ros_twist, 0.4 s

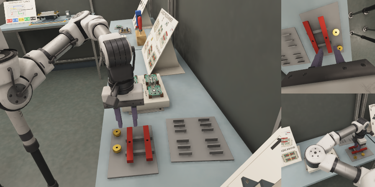R 584 -55 85, 1 1 -100, -100 2 -1, 34. Base. Camera 625 -538 474, 1 86 -52, 99 -6 -8

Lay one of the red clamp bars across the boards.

twist: {linear: {x: 0.001, y: -0.014, z: -0.036}, angular: {x: -0.01, y: 0.00, z: -0.02}}
gripper: {position: 0.034}
cmd_vel: {linear: {x: 0.000, y: 0.000}, angular: {z: 0.000}}
